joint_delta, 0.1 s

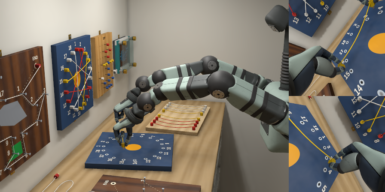R joints 120 -4 20 49 16 -32 -16, 715 -91 912, 1 0 -100, 98 18 1, 2, tips 12 29 104, 13 49 105, 5 38 53, -8 36 47. L joints 124 8 37 66 32 -19 -29, 679 109 908, 0 -1 -100, -98 18 0, 2, tips 12 -29 104, 13 -49 105, 5 -38 53, -9 -36 47. Torso joints 602. Base. Camera 459 1460 1482, 10 -96 -27, -100 -10 -1

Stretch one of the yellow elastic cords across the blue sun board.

R502517504514490511497498t501513496i502487495m500500500r500500500 L502515504518491516503498t501486495i502512495m500500500r500500500 B500500500
